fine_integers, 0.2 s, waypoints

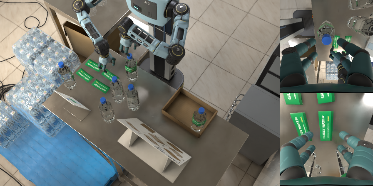R 443 -69 122, 0 0 -100, -100 5 0, 55, tips 18 -36 131, 19 36 131, -19 36 131, -19 -36 131. L 364 71 326, 0 1 -100, 100 -1 0, 44, tips 19 30 131, 19 -30 131, -19 -30 131, -19 30 131. Base. Camera 1164 836 1840, -35 -31 -88, -59 80 -5
44316,-6907,12150,21597,-22776,16,5533,1848,-3593,13086,1857,3560,13078,-1857,3568,13125,-1857,-3566,13105,36431,7069,32605,-22312,-22002,-38,4405,1903,3007,13075,1857,-3018,13088,-1857,-2975,13103,-1857,3000,13066,0,0,0

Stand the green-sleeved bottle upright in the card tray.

44314,-6916,12153,21589,-22776,17,5570,1848,-3610,13087,1857,3589,13081,-1857,3598,13127,-1857,-3594,13074,36461,6871,29359,-22324,-22009,-58,3423,1903,2507,13075,1857,-2518,13088,-1857,-2476,13103,-1857,2600,13066,-5,3,2
